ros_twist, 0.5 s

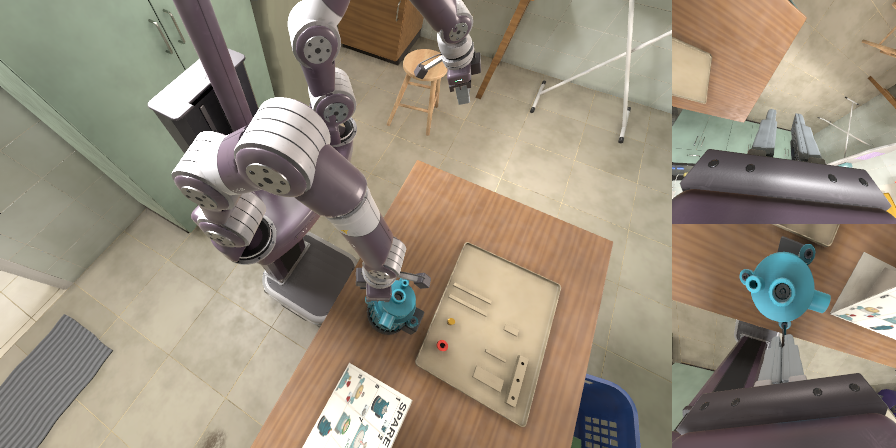R 359 -122 278, 0 1 -100, 49 -87 -1, 5. L 328 429 420, 32 30 -90, -38 91 16, 24. Base. Camera 395 -318 1004, -25 37 -89, 86 51 -3

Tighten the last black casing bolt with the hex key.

right_twist: {linear: {x: -0.003, y: 0.001, z: 0.010}, angular: {x: 0.00, y: -0.02, z: 2.11}}
right_gripper: {position: 0.000}
left_twist: {linear: {x: -0.001, y: 0.001, z: 0.000}, angular: {x: 0.00, y: 0.00, z: 0.00}}
left_gripper: {position: 0.024}
cmd_vel: {linear: {x: 0.000, y: 0.000}, angular: {z: 0.000}}
